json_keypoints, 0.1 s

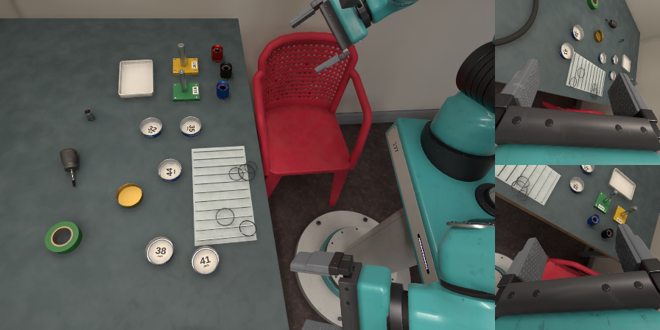R 457 -229 233, 76 21 -62, 58 -66 49, 94. L 486 249 201, 84 -18 -51, 20 -77 60, 94. Camera 601 294 631, -6 -50 -87, -100 -3 8
{"right": {"points": [365.8, -254.3, 307.2, 423.7, -191.9, 205.2, 489.6, -266.7, 260.6]}, "left": {"points": [385.0, 270.3, 262.5, 497.1, 204.6, 235.0, 474.1, 292.8, 166.6]}}

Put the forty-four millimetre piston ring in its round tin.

{"right": {"points": [365.8, -254.3, 307.2, 435.3, -205.0, 214.9, 478.1, -253.5, 250.9]}}
